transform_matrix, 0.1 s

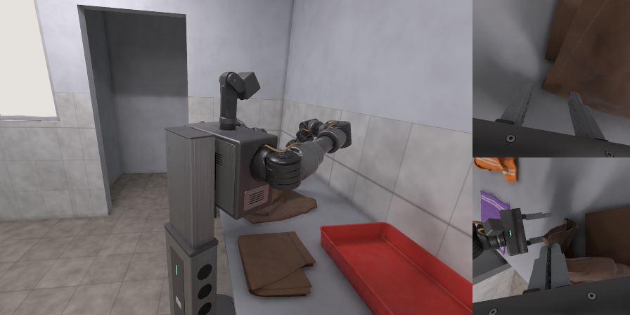R 632 134 229, 21 57 -79, 10 -82 -56, 3. L 657 249 83, 2 -53 -85, -100 -3 0, 50. Base. Camera -460 -658 638, 62 73 -30, 77 -64 4
right matrix: 0.972 0.097 0.213 0.632 -0.043 -0.821 0.569 0.134 0.230 -0.563 -0.794 0.229; gripper: 0.003
left matrix: 0.023 -1.000 0.017 0.657 -0.849 -0.029 -0.527 0.249 0.527 -0.003 -0.850 0.083; gripper: 0.050
base: 0.000 0.000 0.000

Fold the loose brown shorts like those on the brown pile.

right matrix: 0.975 0.090 0.202 0.635 -0.035 -0.839 0.543 0.111 0.219 -0.536 -0.815 0.218; gripper: 0.000
left matrix: 0.023 -1.000 0.017 0.657 -0.850 -0.029 -0.527 0.248 0.527 -0.002 -0.850 0.083
